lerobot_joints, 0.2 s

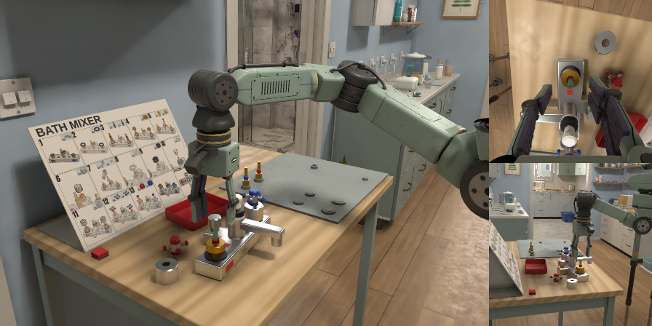R joints 33 111 -87 93 111 -92 155, 728 145 129, 0 0 -100, 100 -6 0, 56. Torso joints 600. Base. Camera 404 788 495, 35 -87 -34, -93 -38 0
{"j1.pos": 33.1, "j2.pos": 111.1, "j3.pos": -86.6, "j4.pos": 93.4, "j5.pos": 111.1, "j6.pos": -91.9, "j7.pos": 154.7, "grip.pos": 47, "t1.pos": 600.3, "forward.pos": 0.0, "left.pos": 0.0, "turn_left.pos": 0.0}

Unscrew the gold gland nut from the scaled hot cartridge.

{"j1.pos": 33.3, "j2.pos": 109.4, "j3.pos": -87.8, "j4.pos": 94.6, "j5.pos": 109.4, "j6.pos": -90.6, "j7.pos": 155.2, "grip.pos": 47, "t1.pos": 600.2, "forward.pos": 0.0, "left.pos": 0.0, "turn_left.pos": 0.0}
